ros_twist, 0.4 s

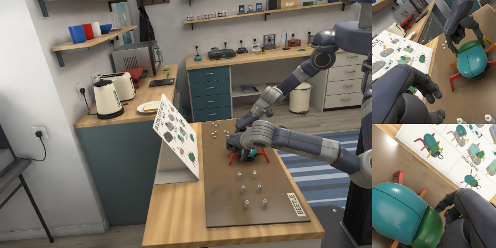R 476 -37 880, 2 0 -100, 100 -1 2, 43, tips 15 7 124, 15 87 125, 6 45 62, -10 43 56, -22 42 51. L 528 177 941, 9 -24 -97, -33 91 -26, 16, tips 15 -31 124, 23 -62 125, 6 -62 125, -10 -40 66, -21 -39 60. Base. Camera 643 1007 1480, 8 -90 -42, -99 -4 -12

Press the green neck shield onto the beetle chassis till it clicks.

right_twist: {linear: {x: 0.001, y: -0.001, z: 0.030}, angular: {x: 0.00, y: 0.00, z: 0.00}}
right_gripper: {position: 0.047}
right_thumb: {thumb_x: -0.007, thumb_y: -0.102, thumb_z: 0.017}
right_index: {index_x: -0.009, index_y: 0.098, index_z: 0.018}
right_middle: {middle_x: 0.000, middle_y: 0.000, middle_z: 0.000}
right_ring: {ring_x: 0.000, ring_y: 0.000, ring_z: 0.000}
right_little: {little_x: 0.000, little_y: 0.000, little_z: 0.000}
left_twist: {linear: {x: 0.002, y: 0.000, z: -0.001}, angular: {x: 0.00, y: 0.00, z: 0.00}}
left_gripper: {position: 0.017}
left_thumb: {thumb_x: 0.000, thumb_y: 0.000, thumb_z: 0.000}
left_index: {index_x: 0.000, index_y: 0.000, index_z: 0.000}
left_middle: {middle_x: 0.000, middle_y: 0.000, middle_z: 0.000}
left_ring: {ring_x: 0.000, ring_y: 0.000, ring_z: 0.000}
left_little: {little_x: 0.000, little_y: 0.000, little_z: 0.000}
cmd_vel: {linear: {x: 0.000, y: 0.000}, angular: {z: 0.000}}
